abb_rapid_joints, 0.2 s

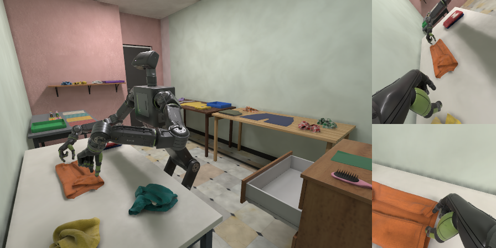R joints 23 43 -20 74 83 -52 -5, 538 -299 822, -5 54 -84, 99 10 1, 23, tips 15 21 124, 15 73 125, 6 44 74, -10 40 66, -21 39 60. L joints 46 60 -37 93 98 -76 -57, 480 297 973, 11 0 -99, -23 97 -2, 18, tips 14 -24 124, 15 -69 125, 6 -43 75, -10 -41 66, -21 -39 60. Torso joints 457. Base. Camera 590 1087 1370, -59 -76 -27, -79 62 -2
T_ROB_R: MoveAbsJ [23.2,42.7,-20.4,73.5,82.5,-52.0,-5.4], vmax, fine, tool0;
T_ROB_R: g_MoveTo 22.7;
T_ROB_R: Set_thumb [15.0,20.7,124.4];
T_ROB_R: Set_index [15.1,73.0,125.4];
T_ROB_R: Set_middle [6.4,43.8,74.0];
T_ROB_R: Set_ring [-9.9,40.1,66.2];
T_ROB_R: Set_little [-21.4,39.1,60.0];
T_ROB_L: MoveAbsJ [45.8,59.9,-37.4,93.2,98.0,-76.2,-57.4], vmax, fine, tool0;
T_ROB_L: g_MoveTo 17.8;
T_ROB_L: Set_thumb [14.5,-23.7,124.2];
T_ROB_L: Set_index [15.2,-69.5,124.9];
T_ROB_L: Set_middle [6.3,-43.4,74.5];
T_ROB_L: Set_ring [-9.8,-40.6,65.8];
T_ROB_L: Set_little [-21.5,-39.2,59.7];
Set_torso [457.5];
Set_base [0.0,0.0,0.0];

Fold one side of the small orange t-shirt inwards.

T_ROB_R: MoveAbsJ [22.1,42.0,-19.9,73.2,82.5,-50.6,-4.2], vmax, fine, tool0;
T_ROB_R: g_MoveTo 22.8;
T_ROB_R: Set_thumb [15.1,20.6,124.4];
T_ROB_R: Set_index [15.0,72.8,125.4];
T_ROB_R: Set_middle [5.6,43.7,74.1];
T_ROB_R: Set_ring [-9.8,40.2,65.6];
T_ROB_R: Set_little [-21.1,39.1,60.2];
T_ROB_L: MoveAbsJ [45.0,61.8,-36.5,94.0,99.4,-76.5,-57.4], vmax, fine, tool0;
T_ROB_L: g_MoveTo 18.0;
T_ROB_L: Set_thumb [14.6,-23.5,124.2];
T_ROB_L: Set_index [14.9,-69.8,124.9];
T_ROB_L: Set_middle [6.2,-43.5,74.8];
T_ROB_L: Set_little [-21.3,-39.2,59.8];
Set_base [-0.1,-0.1,0.0];
